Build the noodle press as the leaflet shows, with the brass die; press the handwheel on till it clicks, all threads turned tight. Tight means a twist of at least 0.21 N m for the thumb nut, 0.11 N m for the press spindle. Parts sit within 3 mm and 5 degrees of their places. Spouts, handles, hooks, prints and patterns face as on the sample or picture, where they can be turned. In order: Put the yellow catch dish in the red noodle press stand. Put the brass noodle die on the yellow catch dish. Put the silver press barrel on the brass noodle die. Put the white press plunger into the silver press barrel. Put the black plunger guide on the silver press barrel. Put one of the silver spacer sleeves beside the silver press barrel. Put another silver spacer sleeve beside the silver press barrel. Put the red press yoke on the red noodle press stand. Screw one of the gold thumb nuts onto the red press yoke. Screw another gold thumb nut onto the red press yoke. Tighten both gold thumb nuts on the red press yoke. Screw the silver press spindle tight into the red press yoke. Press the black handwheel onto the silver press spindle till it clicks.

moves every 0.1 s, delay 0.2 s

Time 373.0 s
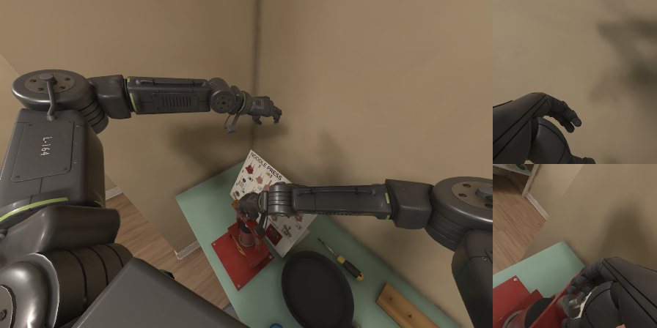C544 R501629319500600500425500567024t507520604i520557605m504556605r492536547l482535543e585558281 L518573378527579555404528508041t512487605i520434606m505434605r492466555l482467550e419534322

Rt503501500l500499503
R501499499501499500500m501499500r500500502
R501499498501492500500r500500502l500500501
R501500498500483500500t501501500l500500501
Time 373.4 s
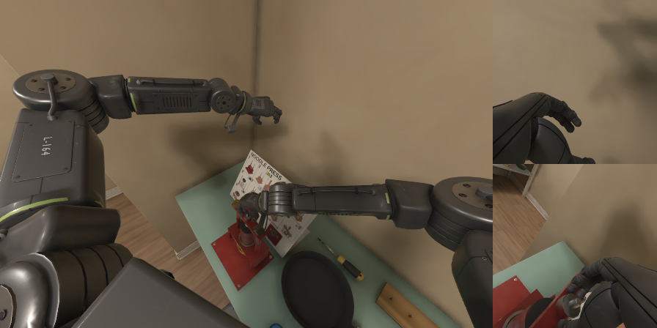C544 R501629319500600500425500567031t511517604i520560605m505561605r492534551l482533546e585558280 L518574378527579555404527508041t512487605i520434606m505434605r492466555l482467550e420534322

R501500498500477500500r500500502
R500499500500475500500r500500502l501500501e495493503
R500498500501474500500l501500501
R500498499501475501500l500500501
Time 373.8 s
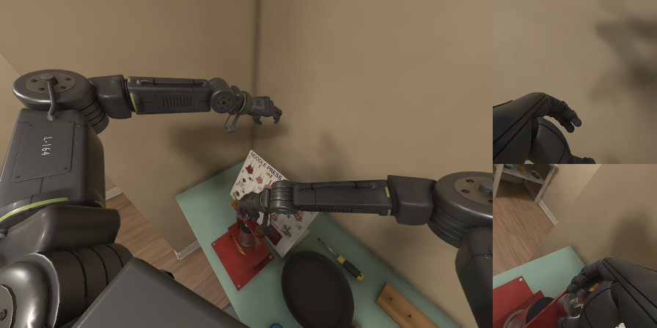C544 R501629319500600500416500555030t512518604i520560605m505560605r492534553l482533547e584555281 L518573378527579555404527508041t512487605i520434606m505434605r492466555l482467550e420534322

R500498498501481501500r500500501l500500502
hold
hold
hold
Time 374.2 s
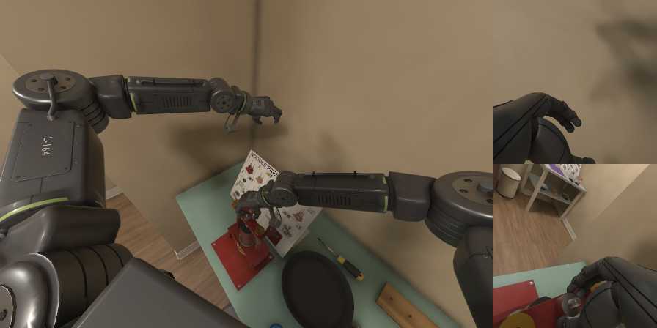C544 R501629320500600500405500531029t512518604i520560605m505560605r492534555l482533549e584556281 L518573378527579555404527508041t512487605i520434606m505434605r492466555l482467550e420534322

hold
hold
Rt500504500i500495500m500495500
hold
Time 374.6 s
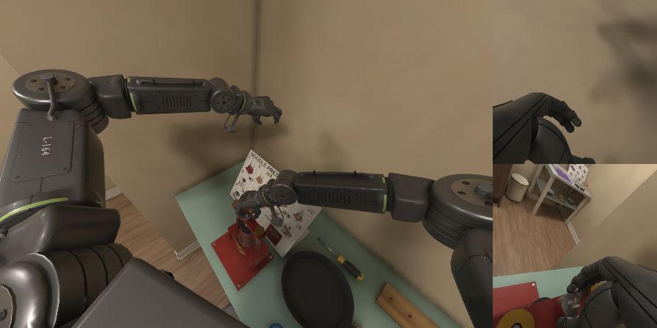C544 R501628320499600501404499527029t512518604i520560605m505560605r492534556l482533550e584557281 L518573378527579555404527508041t512487605i520434606m505434605r492466555l482467550e420534322

Ri500495500m500495500
Rt500498500i500499500m500495500
Rt501513497i499493498m500494497r500500499l500500499
Rt503528490i498486495m499488494r500500497l500500498
Rt505538482i497481492m499483491l501500498
Rl501500498
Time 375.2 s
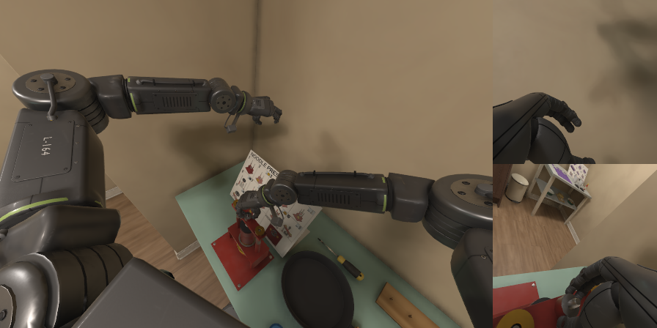C544 R501628320499600501404499527023t512520604i520556605m505555606r492534555l482533550e584557281 L518573378527579555404528508041t512487605i520434606m505434605r492466555l482467550e420534322

Ri497480493m499483492r500500498l501500498
Rr500500498l500500498
Rr500500498l500500498
hold
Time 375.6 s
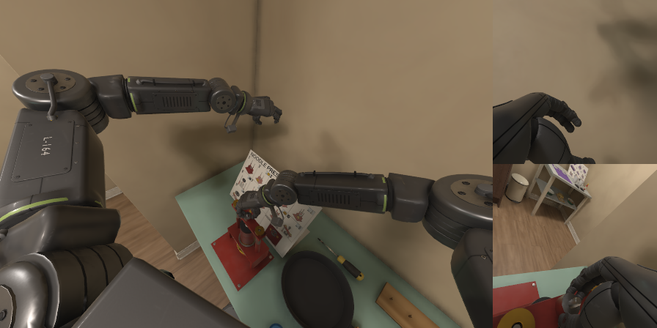C544 R501629320499600500404499527020t512522604i519555605m504554605r492534552l483533547e584557281 L518573378527579555404527508041t512487605i520434606m505434605r492466555l482467550e419534322

R500500499500505500500i499479491r500500498l500500498
R500500499500513500500
R500500498500521500500e499489501 Le502501502
R500500498500525500500t505536483i497480492r500501498l500501499e503501499 Le502501502
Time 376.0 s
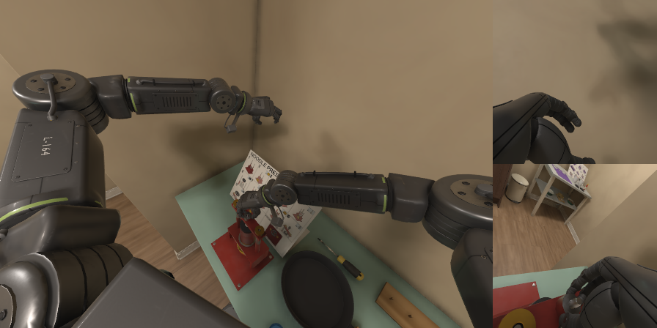C544 R501629320499600500404499528019t512523604i519555605m502553604r492534550l482533545e584557281 L518573378527579555404527508041t512487605i520434606m505434605r492466555l482467550e419534322

R500500498500527500500
R500500498500528500500
R500500499500524500500
R501500499500516501500t512535483m503483492r499501499l500501499
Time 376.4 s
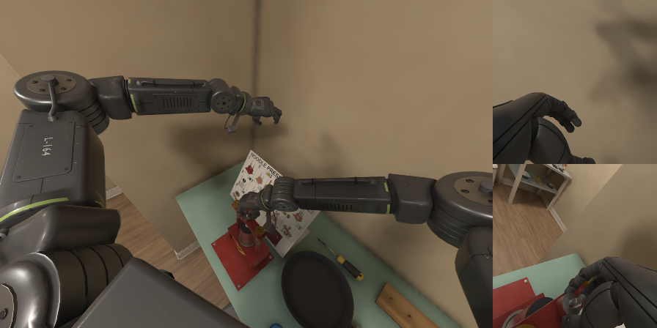C544 R501629319500600500414500550017t508523603i521554605m501553604r492535548l482534544e585556281 L518574378527579555404528508041t512487605i520434606m505434605r492466555l482467550e419534322

R501500500
hold
hold
Rt514535483i495481492m499483492r500501500
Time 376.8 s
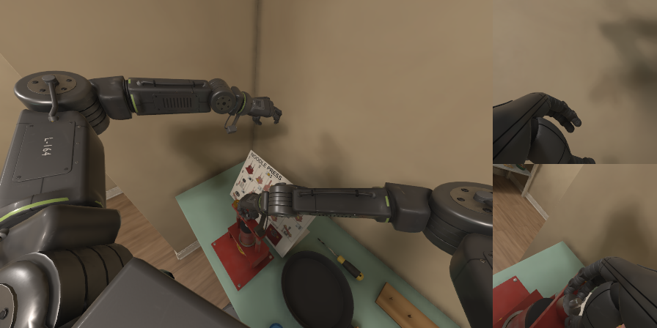C544 R501629320499600500426499567017t505524603i522553605m505554605r491535547l482535543e586561280 L518574378527579555404528508041t512487605i520434606m505434605r492466555l482467550e420534322

R500500497500501499500
R500500497500507499500t515535482
R500500497500512500500
R500500496500512500500
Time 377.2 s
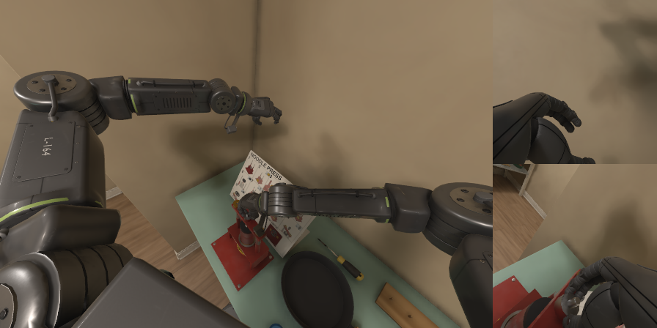C544 R501629320499600500427499568018t507523603i521554605m507554605r491536547l482535542e586561280 L518574378527579555404527508041t512487605i520434606m505434605r492466555l482467550e419534322

Rt516536481i496480491
hold
hold
Rt518536481m497483491
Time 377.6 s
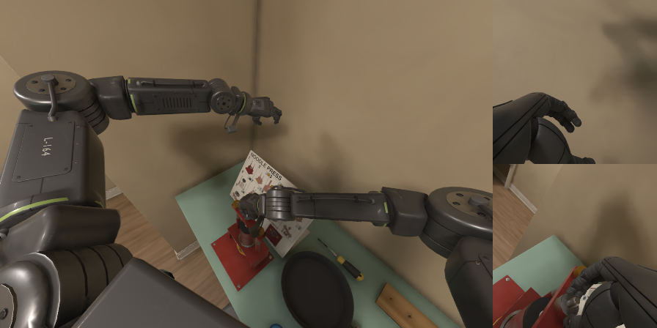C544 R501629320500600501435499576018t506524603i518555605m508554605r491536547l482535542e586563279 L518574378527579555404527508041t512487605i520434606m505434605r492466555l482467550e419534321

hold
Rt511520494i500489497m498491496
R499500496t499500500i501500500m501500500
Rt499499500i500501500m501502501
Rt499498500i499501500m501502501
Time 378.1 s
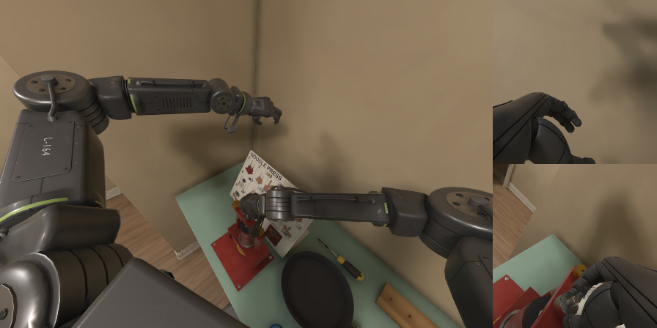C544 R501629320500600501435499576018t508524603i517555605m506553604r491536547l482535542e586563279 L518574378527579555404527508041t512487605i520434606m505434605r492466555l482467550e419534321

Rt501498500i499501500m501502500
Rt501498500i499502500m501502500
Rt504495500i501503499m500505499r500498502l500499503
Rt506496501i501502500m499504500r500498503
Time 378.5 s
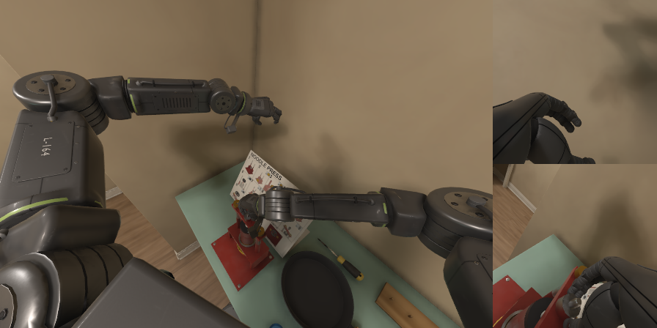C544 R501629319500600501435499576024t505521603i517558606m507557606r491536547l482535542e586564280 L518574378527579555404528508041t512487605i520434606m505434605r492466555l482467550e419534322

Rt505498501i501501500m499502500r500498506l500498505
Rt503501501i501500500m499500500l500500503
Ri502500500m499500500l500500503
Rt501501500r500500502
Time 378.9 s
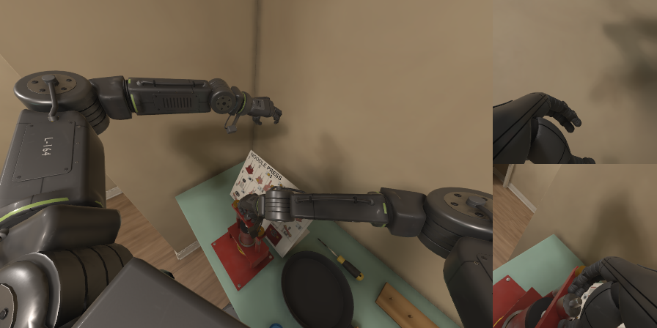C544 R501629319500600500435499576032t511516604i518561605m506561605r492534551l481534546e586564280 L518574378527579555404527508041t512487605i520434606m505434605r492466555l482467550e419534322

R501499498500495500500r500500502
R501499498500485500500l501500501
R501499499500482500500
hold
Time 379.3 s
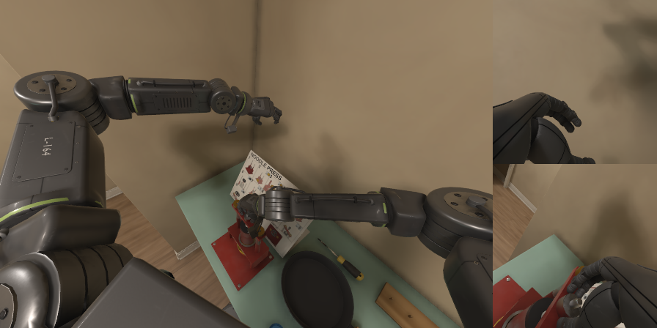C544 R501629319500600500434499575030t512518604i520560605m506561605r492534554l481534549e586563280 L518574378527579555404527508041t512487605i520434606m505434605r492466555l482467550e420534322

Rl500499501
hold
R501499498500499500500
hold
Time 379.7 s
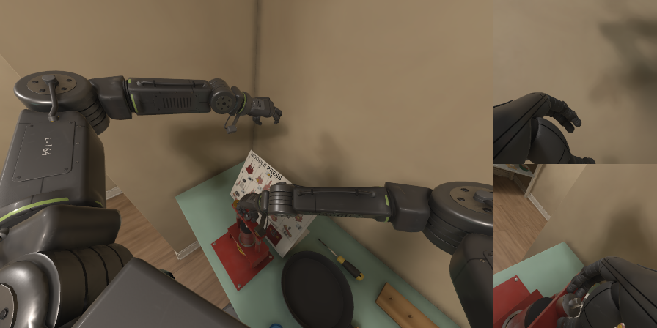C544 R501629320500600500424500565030t512518604i520560605m505561605r492534555l482533550e586560280 L518574378527579555404527508041t512487605i520434606m505434605r492466555l482467550e419534322

hold
R500500498
Rt500497500i500503500m500503500
Rt500496500i500505500m500504500
hold
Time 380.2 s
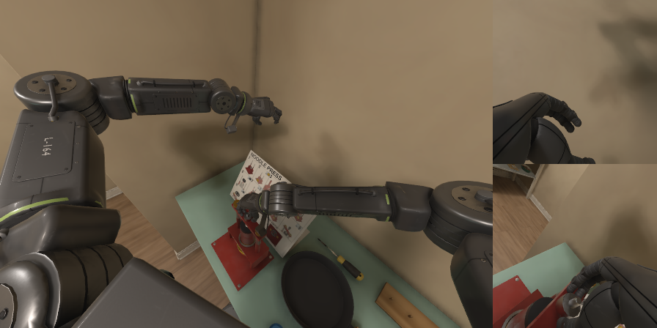C544 R501629320500600500423500564030t512518604i520560605m505561605r492534555l482533550e586560280 L518574378527579555404527508041t512487605i520434606m505434605r492466555l482467550e419534322

Rm500502500
hold
hold
R501498499
R501492498
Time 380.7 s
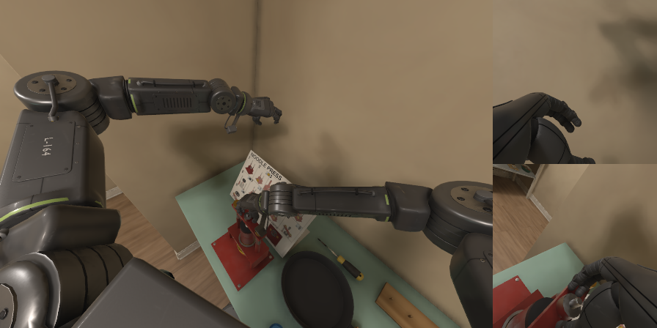C544 R501629319500600500423500564038t512514604i520565605m506565605r492534555l482533550e586560280 L518574378527579555404527508041t512487605i520434606m505434605r492466555l482467550e419534322

R501485498
R501475498501501500500e502480500
R502468498502502500500e502477499
R507468498505508498500
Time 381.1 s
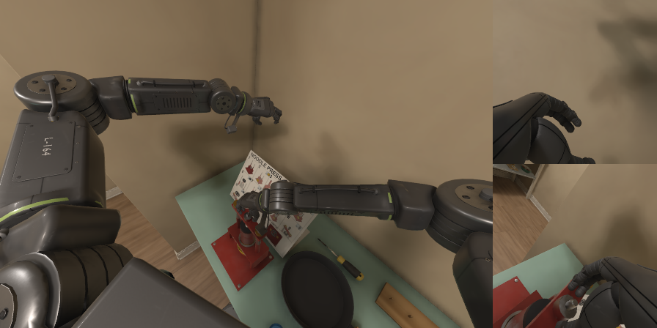C544 R501627319500600500423500564038t512514604i520565605m506565605r492534555l482533550e586559280 L518574378527579555404527508041t512487605i520434606m505434605r492466555l482467550e419534322

R513473497508513497500
R523480497511518497500
R531486497513520498500
R539492498514521498500
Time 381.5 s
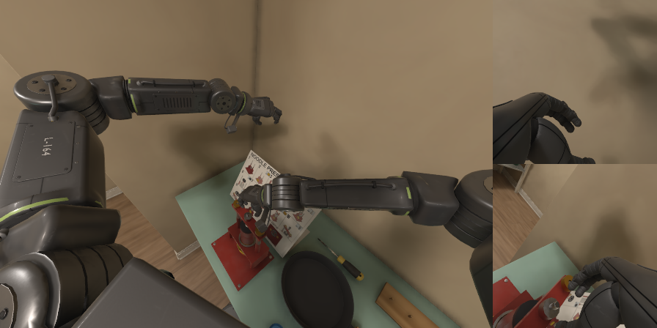C544 R504617319502600506429497571038t512514604i520565605m506565605r492534555l482533550e588553279 L518574378527579555404528508041t512487605i520434606m505434605r492466555l482467550e420534322

R544496497514521498500
R549500497514520499500
R553503496514520500500e531516472
R556507496515520500500
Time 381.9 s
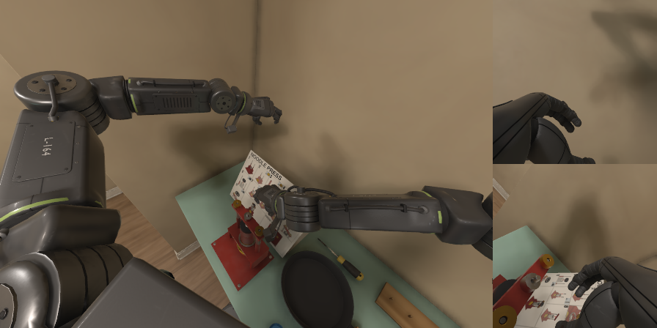C544 R516614320507598520447487584038t512514604i520565605m506565605r492534555l482533550e596555274 L518574378527579555404528508041t512487605i520434606m505434605r492466555l482467550e419534322

R558509495514521500500
R560511494514521501500
R562514492514521502500e530523457
R565517491514521503500e528522453
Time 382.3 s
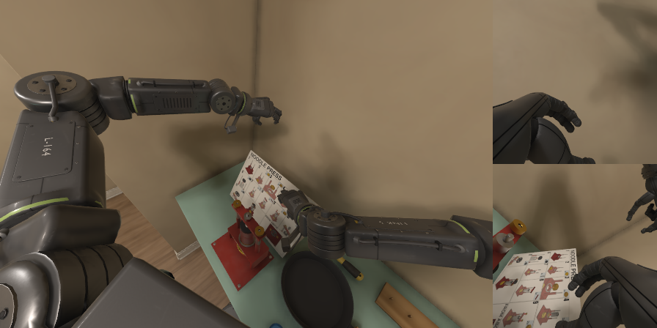C544 R535617319513594533467473590038t512514604i520565605m506565605r492534555l482533550e606562264 L518574378527579555404528508041t512487605i520434606m505434605r492466555l482467550e419534322

R566518490514520504500e525520451
R567520489514520505500e522519449
R567522488513520505500e518518450
R567524486513520506500e514515452
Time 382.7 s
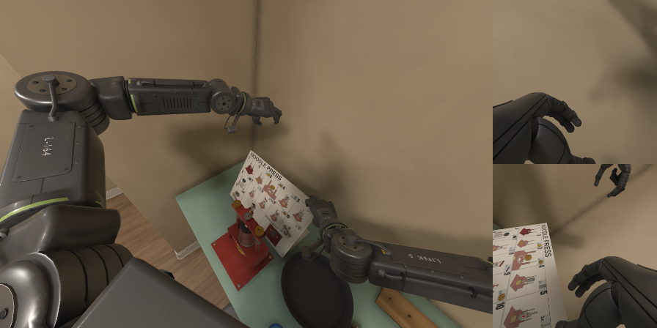C544 R555622317518588543490458590038t512514604i520565605m506565605r492534555l482533550e615569249 L518574378527579555404527508041t512487605i520434606m505434605r492466555l482467550e419534322

R567525484512520506500e512512454
R566525483511519507500e509509458
R565526481510518508500e507506462
R564527479509518509500
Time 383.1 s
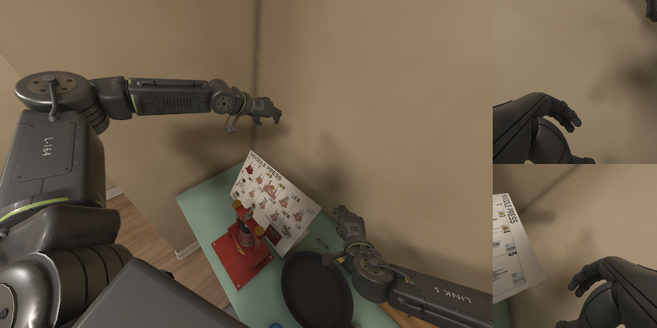C544 R577629314523583551513445583038t512514604i520565605m506565605r492534555l482533550e621574233 L518574378527579555404527508041t512487605i520434606m505434605r492466555l482467550e419534322

R564528477508518510500
R563528475507518510500
R562528473506517510500e501501476
R560528471505517511500e501499479
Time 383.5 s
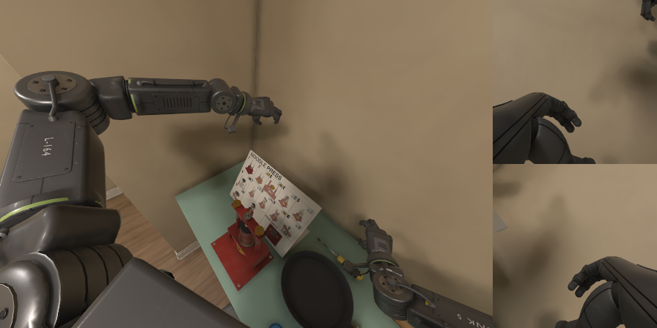C544 R599638307525580554535440572038t512514604i520565605m506565605r492534555l482533550e623576221 L518574378527579555404527508041t512487605i520434606m505434605r492466555l482467550e419534322

R558528469504517511500e501498481
R557528467502517512500e501497482
R556528464501516512500
R554528461500516513500
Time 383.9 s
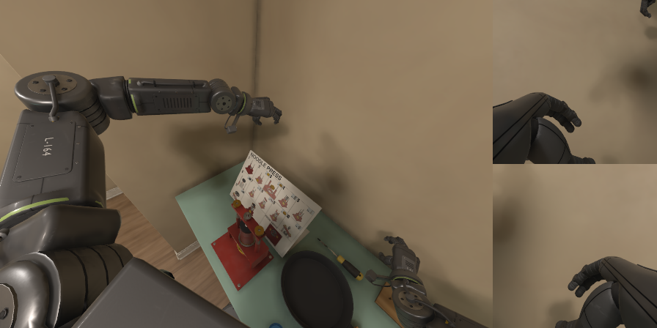C544 R618648298525580554555442560038t512514604i520565605m506565605r492534555l482533550e623576213 L518574378527579555404527508041t512487605i520434606m505434605r492466555l482467550e419534322

R553527459498516513500
R551526456497516513500
R549525454496516513500
R547524452494516512500
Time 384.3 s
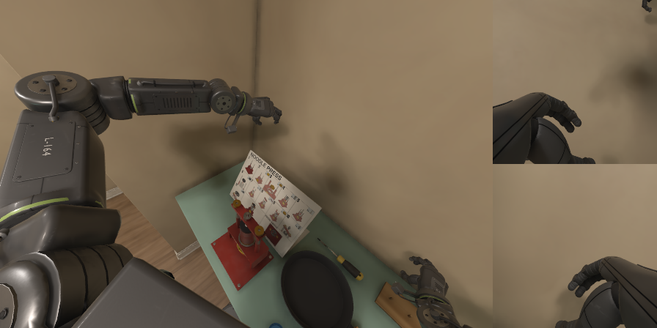C544 R636657286522584550572452549038t512514604i520565605m506565605r492534555l482533550e623575207 L518574378527579555404527508041t512487605i520434606m505434605r492466555l482467550e419534323

R545524450493516512500e500494490
R544523448492516512500e500493491
R541522446491516512500e500494492
R539520444490516512500e500494492
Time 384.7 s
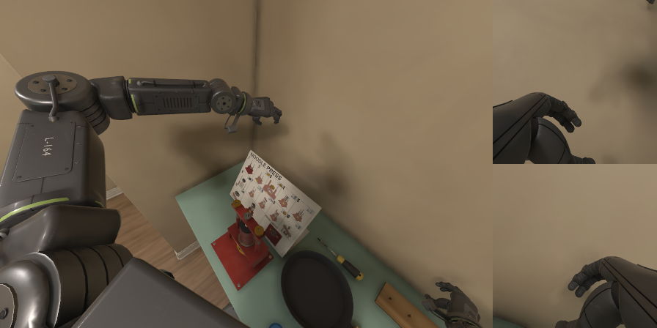C544 R651666270517590541586466538038t512514604i520565605m506565605r492534555l482533550e623574202 L518574379527579555404527508041t512487605i520434606m505434605r492466555l482467550e419534323

R537518442489516511500
R535516441487517511500
R533515440486517510500
R530514442485517510500
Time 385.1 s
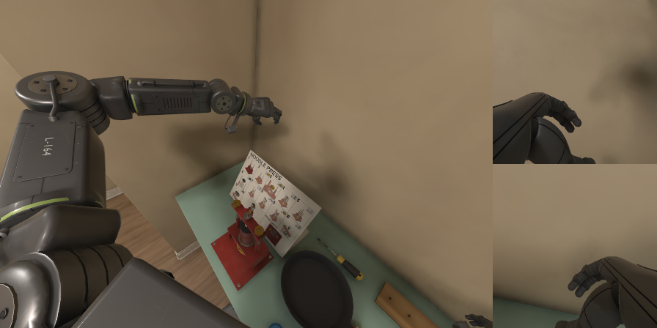C544 R664673252511595528595482524038t512514604i520565605m506565605r492534555l482533550e622572199 L518574379527579555404527508041t512487605i520434606m505434605r492466555l482467550e419534323

R526512446485517509500
R520512457485516508500
R514512468486514506500
R507513482490510504500
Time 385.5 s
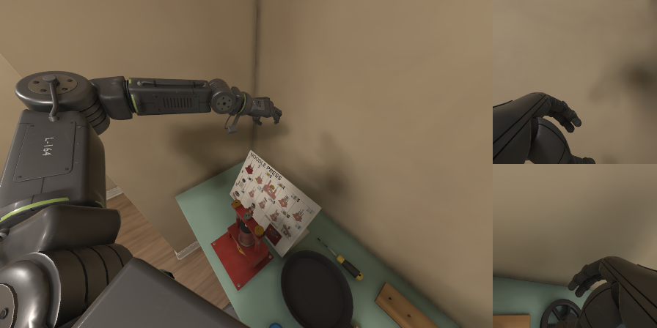C544 R674678233503599511600496507038t512514604i520565605m506565605r492534555l482533550e622571198 L518574379527579555404527508041t512487605i520434606m505434605r492466555l482467550e419534323

R502515492
R499511497
hold
R498502499
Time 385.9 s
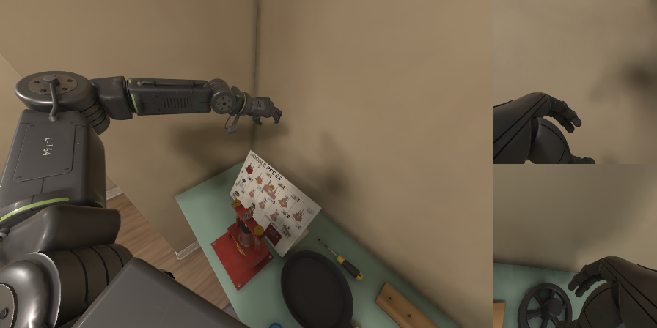C544 R676683226499600501600501497038t512514604i520565605m506565605r492534555l482533550e623574203 L518574379527579555404527508041t512487605i520434606m505434605r492466555l482467550e419534323

hold
hold
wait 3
R498499500
hold
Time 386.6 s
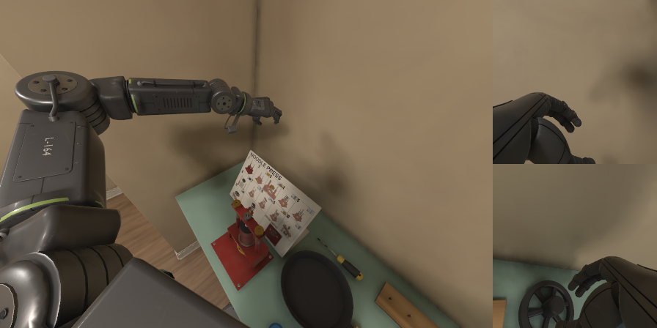C544 R676684226499600500600501497038t512514604i520565605m506565605r492534555l482533550e622576204 L518574379527579555404527508041t512487605i520434606m505434605r492466555l482467550e419534323

R498498500
hold
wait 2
R502504501
R506510501
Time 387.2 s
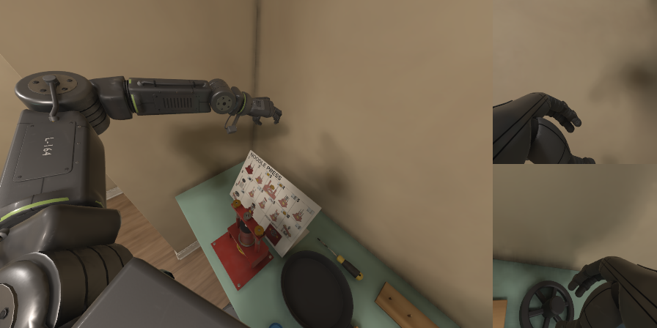C544 R676684227499600500600501497038t512514604i520565605m506565605r492534555l482533550e622575204 L518574379527579555404527508041t512487605i520434606m505434605r492466555l482467550e419534323

R506517501499500499500
R504521501
R502522501
R500519500
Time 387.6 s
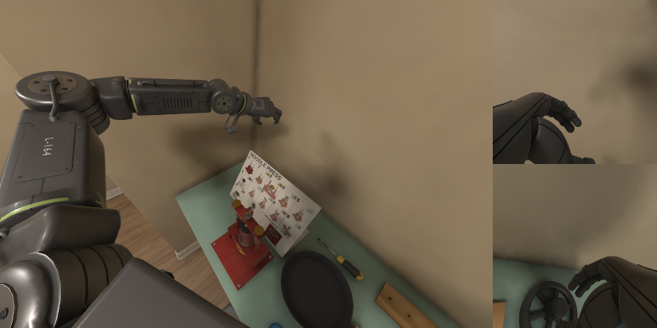C544 R678688227499600500600501497038t512514604i520565605m506565605r492534555l482533550e622579207 L518574379527579555404527508041t512487605i520434606m505434605r492466555l482467550e419534323

R499512499
R499506499
hold
hold
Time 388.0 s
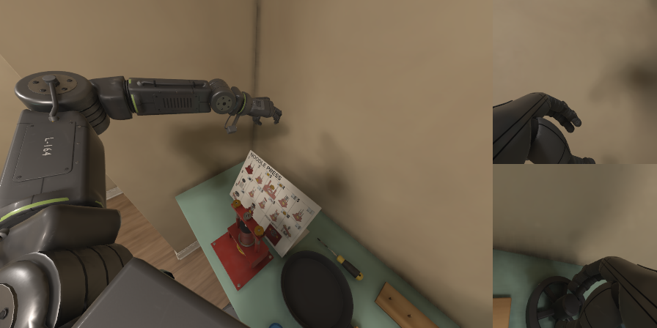C544 R678694227500600500600500497038t512514604i520565605m506565605r492534555l482533550e619586211 L518574378527579555404527508041t512487605i520434606m505434605r492466555l482467550e419534323

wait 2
Rt501505500i500495500m500495500
hold
Rt500505500i500495500m500495500
Rt500504500i500495500m500495500
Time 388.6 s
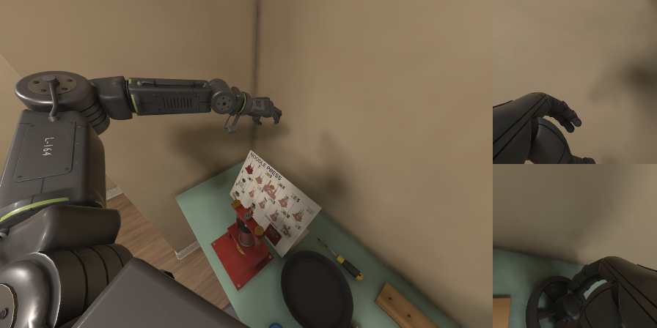C544 R679694227500600499600500497036t512515604i520564605m506564605r492534555l482533550e619587211 L518574379527579555404527508041t512487605i520434606m505434605r492466555l482467550e419534323

Rt500504500i500495500m500495500
Rt500504500i500495500m500495500
Rt500504500i500494500m500495500
Rt500501500i500499500m500499500
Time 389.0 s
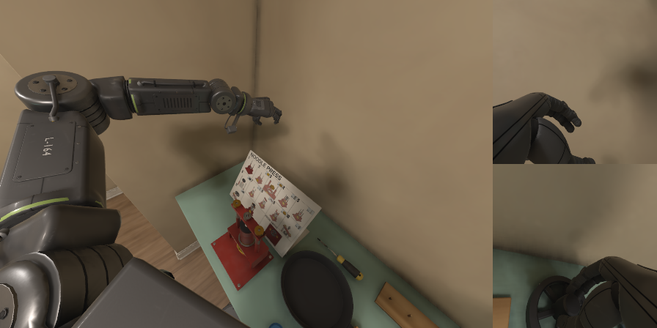C544 R679694227500600499600500497024t513521604i520557605m505557605r492534555l482533550e619587211 L518574379527579555404527508041t512487605i520434606m505434605r492466555l482467550e419534323

Rt501508498i499497499m500497499r500500499l501500499
Rt501515495i499494497m499494497r500500498l501500498
Rt502519494i498491497m499492496r500500497
Rt501517495l501500498
Rt501517495i499490498m500492497r500500498l501500498
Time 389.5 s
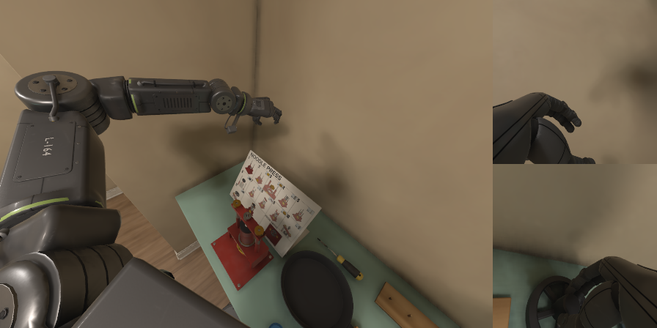C544 R679694227500600499600500497020t513523604i520555605m505555605r492534554l482533549e619587211 L518574379527579555404527508041t512487605i520434606m505434605r492466555l482467550e419534323

Rr500500498
Ri499490497r500500498l500500498
hold
Ri498491497r500500498l500500498
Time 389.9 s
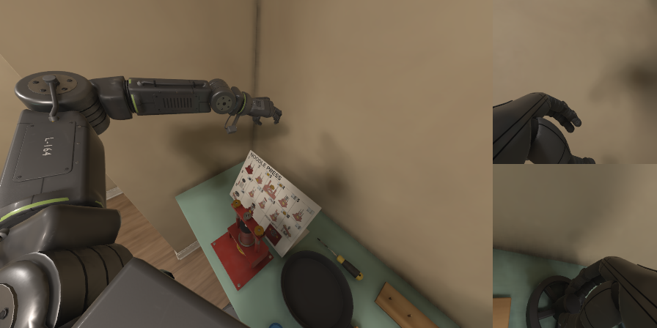C544 R679694227500600499600500497019t512523604i521555606m505554605r492533552l483533547e619587212 L518574379527579555404527508041t512487605i520434606m505434605r492466555l482467550e419534323

hold
R498498500
R498492500t503518495r500501498l500501499
R498484501
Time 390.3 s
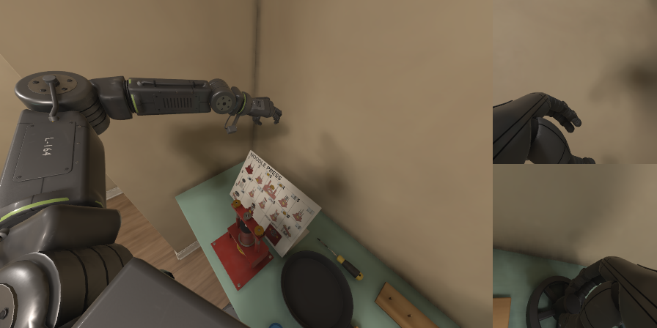C544 R679694227500600499600500497019t512523604i520554605m505554605r492533549l482533545e619587211 L518574379527579555404527508041t512487605i520434606m505434605r492466555l482467550e419534323

R494473507500496500500
R487463515500491500500
R478458528500487500500
R470458539501485500500
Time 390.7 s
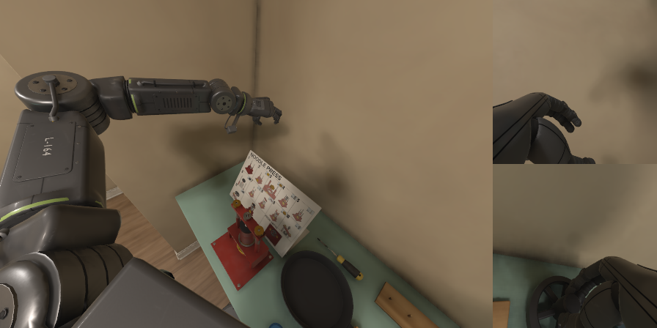C544 R678690228500600499600500497019t513523604i520555605m505554605r492534548l482534544e620582209 L518574378527579555404527508041t512487605i520434606m505434605r492466555l482467550e419534323

R464461547501485500500
R461464551501485501500e504478493
R459467552500485501500
R458469552500485501500
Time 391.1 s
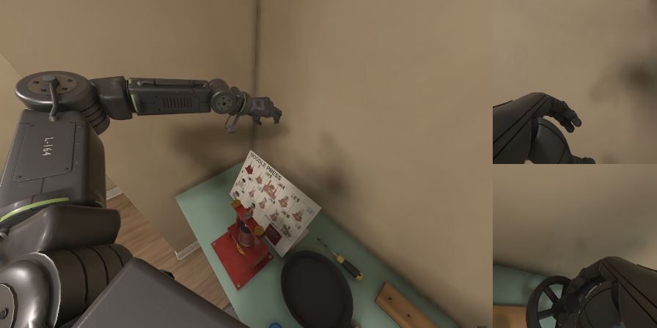C544 R670677239501600499599500512019t513523604i520555605m505554605r492534548l482534544e623571202 L518574379527579555404527508041t512487605i520434606m505434605r492466555l482467550e419534323

R458470551500485500500
R457470551501484500500
R456470550501484500500
R454471550500483500500
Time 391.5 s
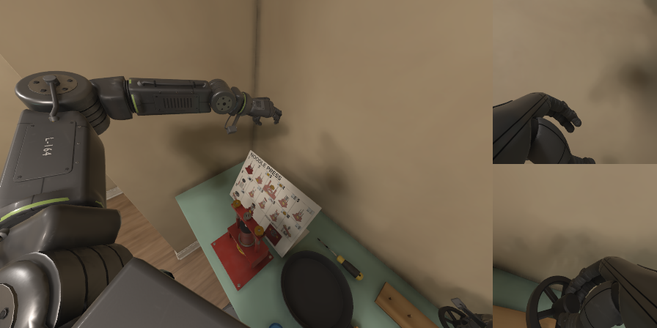C544 R657667255500600499596500528019t513523604i520555605m505554605r492534548l482534544e624566201 L518574379527579555404527508041t512487605i520434606m505434605r492466555l482467550e419534323

R453472549500482501500e503494518
R453472548500481501500
R452472546500480501500
R450472544500479500500
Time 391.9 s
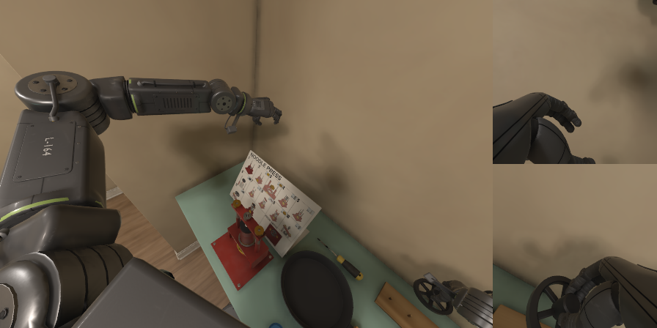C544 R643658272500600499589500546019t513523604i520555605m505554605r492534548l482534544e625565204 L518574379527579555404527508041t512487605i520434606m505434605r492466555l482467550e419534323

R448472542501478500500
R448472539501477500500
R448473536501476500500
R449473532500475500500e500492524
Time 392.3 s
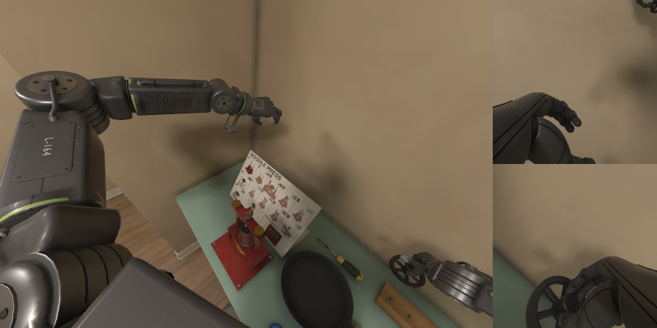C544 R627649287500600499576500565019t513523604i520555605m505554605r492534548l482534544e625563211 L518574378527579555404527508041t512487605i520434606m505434605r492466555l482467550e419534322

R450474528500475501500e499490525
R450475525500475501500
R451476521500475501500
R452477518500475500500
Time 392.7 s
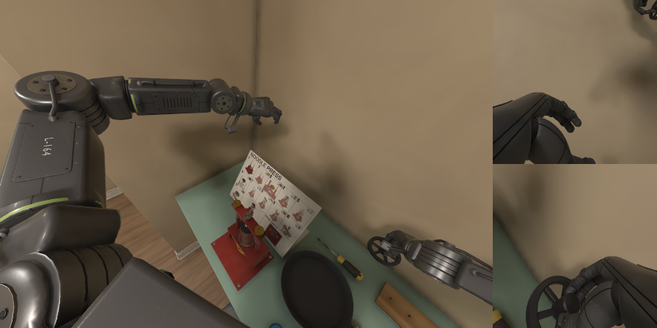C544 R611641298500600500556500583019t513523604i520555605m505554605r492534548l482534544e626561218 L518574378527579555404527508041t512487605i520434606m505434605r492466555l482467550e419534322

R452477515501475500500
R452477513501475500500t501517494i498490497r500501499l500501499
R452478511500475501500e497486522
R452478510500475501500
